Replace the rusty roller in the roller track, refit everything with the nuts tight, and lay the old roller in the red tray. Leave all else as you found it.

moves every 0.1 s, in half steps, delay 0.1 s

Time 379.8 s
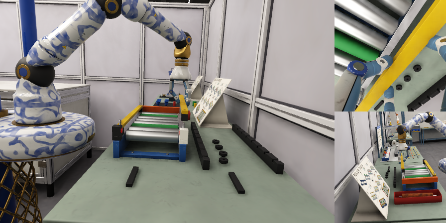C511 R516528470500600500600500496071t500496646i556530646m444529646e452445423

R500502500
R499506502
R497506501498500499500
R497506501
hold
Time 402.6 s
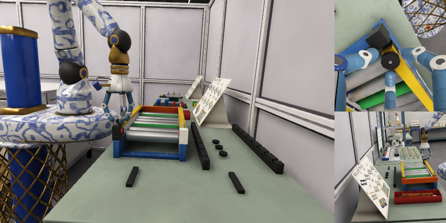C511 R461538420499600501450499587040t500472646i524514647m476514647e402422438

R500502500500434500500
R501500498500476500500
hold
hold
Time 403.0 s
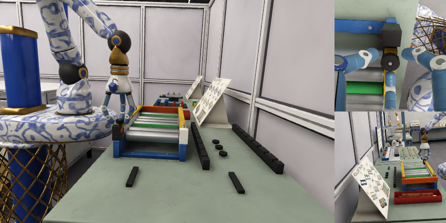C511 R461539420499600500413499550040t500472646i524514647m476514647e398426429

Rt500502501i497498500m503498500
R499500502500504500500t500504501i496497500m505497500
Rt500504500i495497500
Rt500506500i496497500m504498500
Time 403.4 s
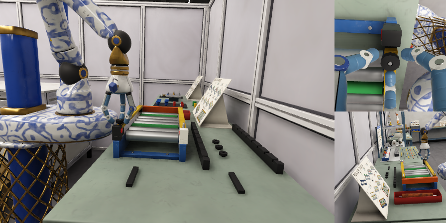C511 R461539420499600500414499551036t500474647i522513647m478513647e398426430

R500500500500502500500t500505498i495497498m505497498
R500500500500512500500t500502500i498499500m502499500
R500500500500552500500t500503499i495497498m505497498
R500498500502594501500t500508497i489494495m511494495
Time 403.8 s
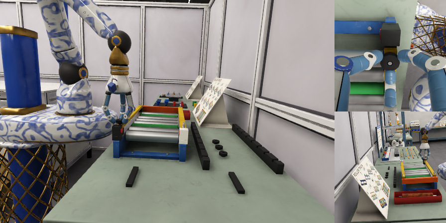C511 R461539420499600500416499555027t500479646i519510646m482511646e398425431

R502498501501612498500t500513494i483491491m517489491
R503500499500616500500t500512495i485492493m514489492
R501498498500616500500t500509496i487494494m510490494
R501498498500618500500t500508497i489495495m509490495
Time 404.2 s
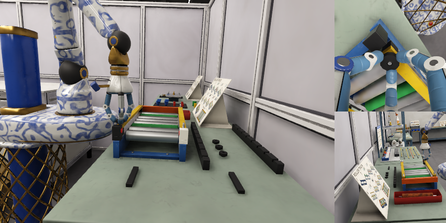C511 R461539421500600500480499598023t500480646i517509646m484512646e405421441

R501498498500616500500t500507497i490495495m507491495
R501498498500616500500t500506498i491495496m507491496
R501498498500616500500i492496496m506492496
R499498497500616500500t500505498i493496497m505492497
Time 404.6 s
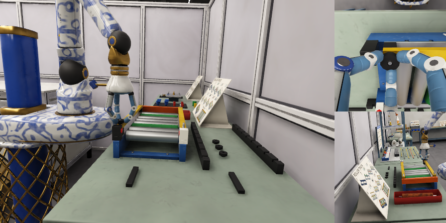C511 R461539421500600500564500577023t500480646i517509646m484511646e409419448

R499498497502616501500t500505498i494497497m504493497
R498498499502618501500t500504498m503493497
R498498499500616500500i495498497e500498504
R498498499500614500500t500504498i495498498
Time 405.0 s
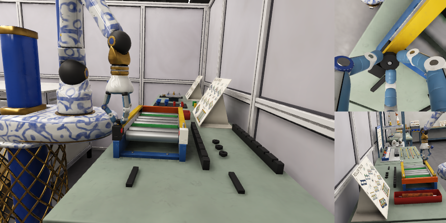C511 R461539421500600500600500498024t500479646i517509646m483511646e411419451

R498498499500618500500t500505498i494497498m505493497
R498498499500616500500t500508497i490494496m508491495
R498498499500616500500t500510496i489494494m510490494
R497498501502616501500t500509496m509490494
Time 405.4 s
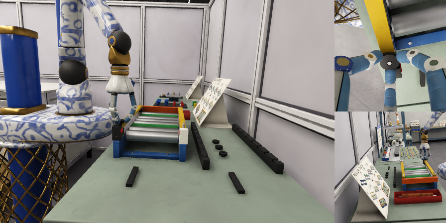C511 R461539420500600499561499421024t500479646i517509646m483510646e412419452

R497498501502618501500t500508497i491495496m508491496
R497498501500616500500t500507497i493495496m507491495
R499498502500616500500m507491496
R499498502500618500500i494495497m506492496
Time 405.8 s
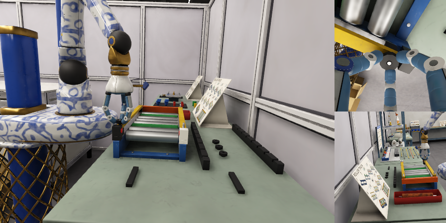C511 R461539420500600500478500402024t500479646i516509646m483510646e413419453

R499498502500618500500i494496497
R499496502500616500500t500507497
R499496502500616500500
R502498501500608500500
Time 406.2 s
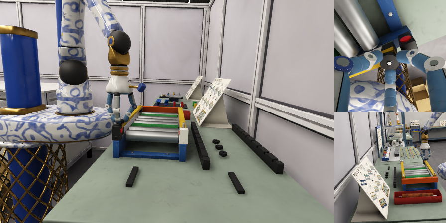C511 R461539420500600500410500456024t500479646i517509646m483510646e413419454

R502498501500566500500
R502496501500522500500m506492496
Ri494495497
hold
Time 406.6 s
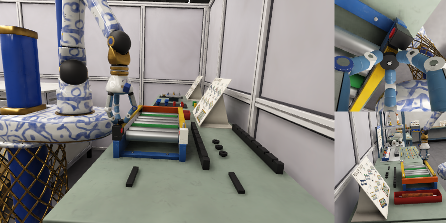C511 R461539420500600500400500508024t500479646i517510646m483510646e414419454

Rt500505498i496496498m505494497
R502496501t500502499i498499499m502498499
R502494501t500499500i500501500m499500500
R502492501500496500500t500499500i501501500m499500500
R500492500500488500500t500498500i502500500m498500500
R500496500500448500500t500497500i502500500m498501500
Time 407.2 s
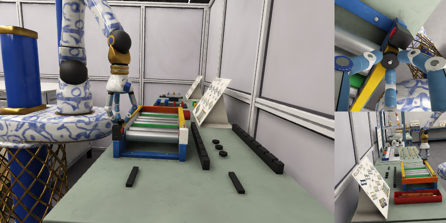C511 R461538421500600500400500507027t500478646i518511647m481511647e413419455

R500500500500406500500t500495500i505502500m495503500e494500493
R500500500500386500500i505503500
R498500499500384500500t500497500
R500500500500382500500
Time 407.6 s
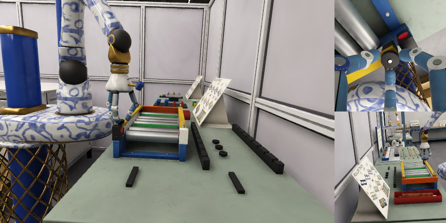C511 R461537420500600500414500449035t500474646i522512646m478513647e413419454

R500500500500382500500
R501500498500384500500
R500500500500382500500
R500500500500384500500
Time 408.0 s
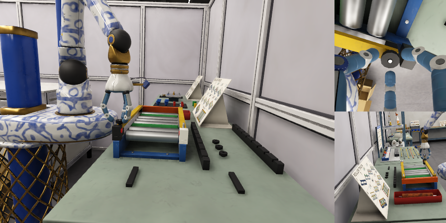C511 R461537420500600500486500401039t500473646i524514647m476514647e412419454

R500500500500382500500
R500500500500382500500
R500500500500384500500e495502491
R500500500499384502500
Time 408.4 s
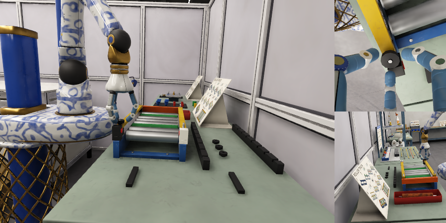C511 R461538420500600500569500427039t500473646i524514647m476514647e412419454

R500498500500384500500
R500498500500384500500
R500500500498384499500
R500500500500382500500e494500489
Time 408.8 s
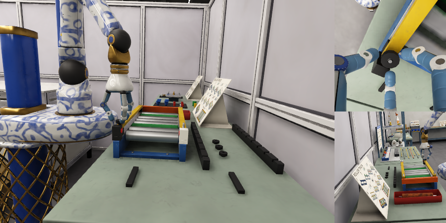C511 R461537421500600500600500507039t500473646i524514647m476514647e411419453

R500500500499382502500
R501500498500384500500
R500500500500384500500
R500500500498382499500
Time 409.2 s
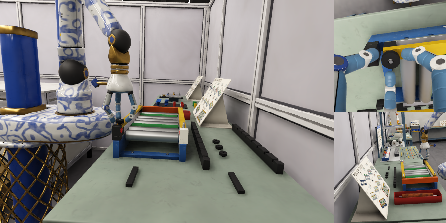C511 R461538420500600500557500582039t500473646i524514647m476514647e410419450

R500500500498384499500e488502487
R499500502500386500500
R500502500500382500500
R500504500500384500500e478510463
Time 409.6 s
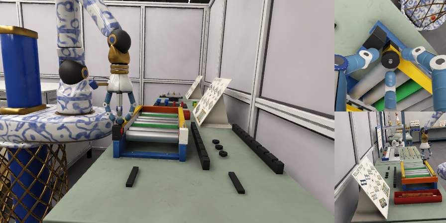C511 R461538420500600500471500596039t500473646i524514647m476514647e408419447

R500504500500392500500e462520435
R500502500498434499500
R501500498498476499500e486508477
hold
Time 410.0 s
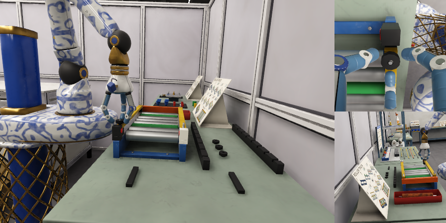C511 R461539420500600500415500552039t500473646i524514647m476514647e402422437

hold
Rt500502500i498499500m503499500
R500500500500502500500t500504500i496498500m504497500e495504491
R500500500500504500500m504497500e491506485
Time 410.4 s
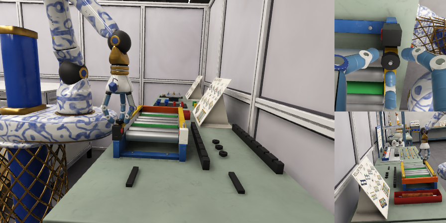C511 R461539420500600500414500551038t500473646i524514647m476514647e401423436

Rt500504500i496498500m504497500e492504488
R500500500500502500500t500504500i496498500m504498500
R500500500500510500500t500502500i496498499m504498499
R500500500500552500500t500507497i490494495m510495495
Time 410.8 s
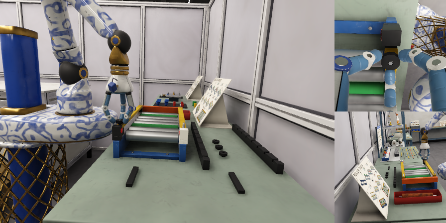C511 R461539420500600500415500552028t500478646i519511647m481511647e400424434

R500500500501594498500t500510495i486492492m515492492
R502500501501614498500i485493493m515491492
R502498501502616501500t500510496i483493492m516489491
R500498500502616501500t500511495i481493491m517488490
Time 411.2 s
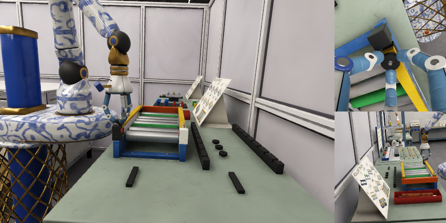C511 R461539420500600500460500592023t500481645i518508645m484511646e405421442

R500498500500616500500t500512494i480492489m518488489
R502498501500616500500i481493490
R503498499500618500500
R501498498500618500500
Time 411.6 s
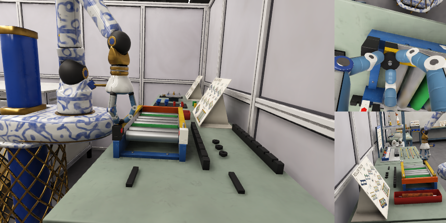C511 R461539421500600500546500589023t500481645i518508645m483510646e409419448

R501498498500618500500
R501498498500616500500
R501496498500616500500
R501496498501616498500i480494490m517487490
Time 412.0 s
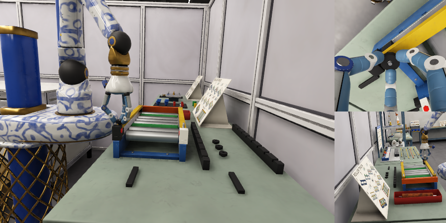C511 R461539421500600499598500520023t500481645i518508645m484511646e411419451

R501498498501618498500
R501496498502616501500
R501496498502618501500
R499498497500616500500
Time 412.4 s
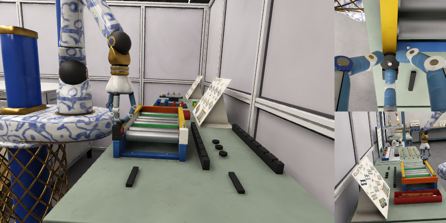C511 R461539421500600500577500436023t500481645i517508645m483510646e412419452

R498496499500614500500m519489489
R498496499500618500500e497500501
R498496499500618500500
R498496499500616500500
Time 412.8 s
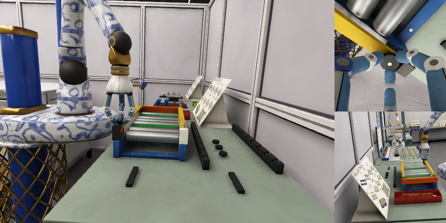C511 R461539420500600500499500400023t500481645i517508645m483510646e413419452

R498496499500616500500
R498496499500618500500
R499496502500618500500
R499496502500618500500
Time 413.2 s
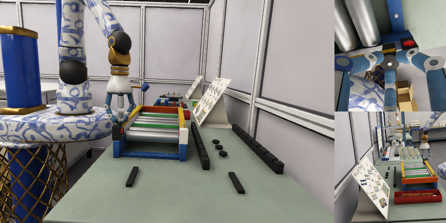C511 R461539420500600500422500438023t500481645i517508645m483510646e413419453

R499496502500608500500
R499496502500568500500
R500496500500522500500
hold
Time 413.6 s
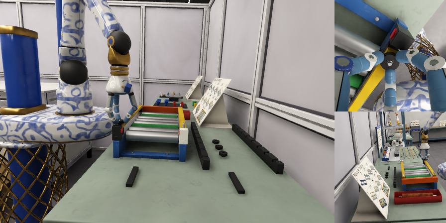C511 R461539420500600501400500507023t500481645i517508645m483510646e414419454

Rt500510496i483496492m516490491
Rt500507497i486498494m513492493
hold
R499494502
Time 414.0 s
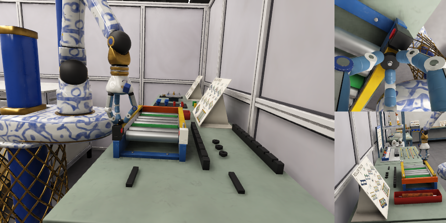C511 R461539420500600501400500508023t500481645i517509646m482510646e414419454

Rm514492492
R501494503t500508497i485496493m515491492
Rt500510496i483495492m517490491
Rt500511495i481493490m519489489
Rt500512494i480493489m520488488
R499494502t500506498i490496496m510494495
R499492502t500499500i500500501m500499500
R499490502500498500500i501501500m499500500
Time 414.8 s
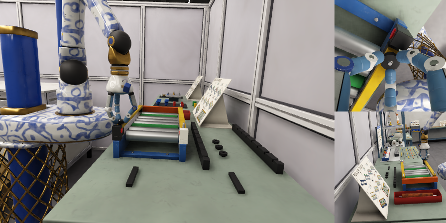C511 R461538420500600500400500508024t500481645i517509646m482510646e414419454

R499490502t500498500i501501500m498501500
R500494500500472500500t500497500i501501499
R501498498500424500500t500495500i504503500m495503500
R500500500500394500500t500495501i505503500m495503500
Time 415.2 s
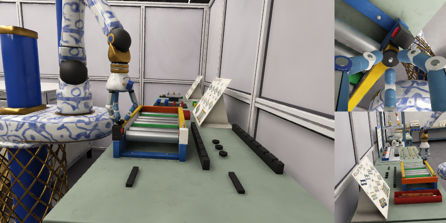C511 R461537421500600500400500490028t500478645i519511646m481511647e413419455

R500502500500384500500t500495501i505503500
R500500500500384500500
R500500500500384500500
R500500500500382500500e495500491
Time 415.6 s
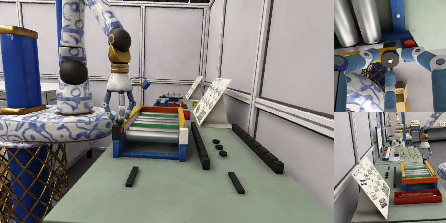C511 R461537421500600500444500417038t500473646i524514646m476514647e413419455

R500500500500384500500
R498500499500382500500
R500500500500384500500
R500500500500384500500
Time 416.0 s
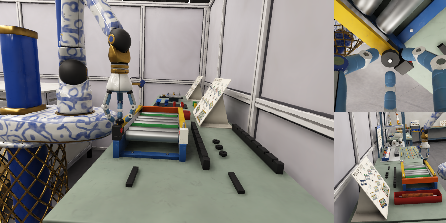C511 R461537421500600500529500404039t500473646i524514646m476514647e412419454

R500500500500382500500
R500498500498382499500
R500498500498384499500
R500500500499382502500
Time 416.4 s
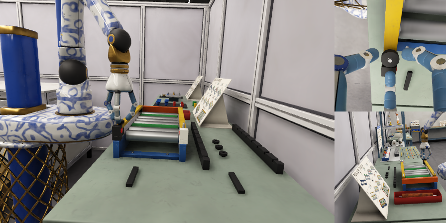C511 R461537421500600499593500463039t500473646i524514646m476514647e412419454

R500500500499384502500
R500500500500384500500e493500491
R500500500500384500500
R501500498500382500500
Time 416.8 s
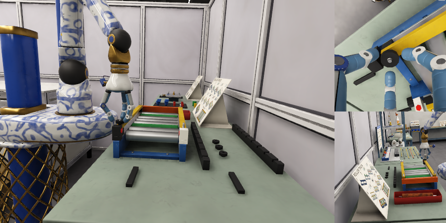C511 R461537421500600500587500549039t500473646i524514646m476514647e411419453

R502500501500382500500
R499498502498384499500
R498498499498384499500
R500502500500384500500
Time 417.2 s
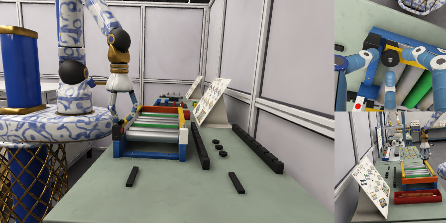C511 R461537421501600500515500599039t500473646i524514646m476514647e411419452

R500504500500384500500e490504481
R500504500498384499500
R500504500498384499500e483506467
R500502500500410500500e476508458
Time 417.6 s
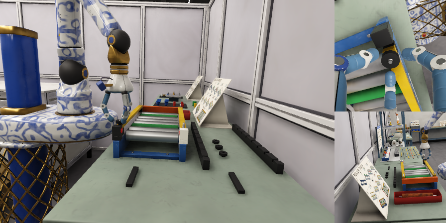C511 R461538421501600500432500574039t500473646i524514646m476514647e409419449

R501500498500458500500
hold
hold
hold
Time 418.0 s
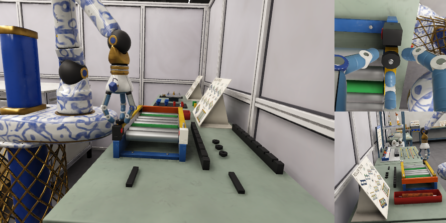C511 R461538421500600500414500550039t500473646i524514646m476514647e406420443

hold
hold
R498502499
R498504499
hold
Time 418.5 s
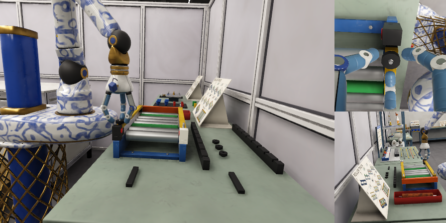C511 R461538420500600500414500551039t500473646i524514646m476514647e406420443

hold
hold
Rt500505500i496498500m504498500
R501498498500502500500e493504491
Rm504498500e490504487
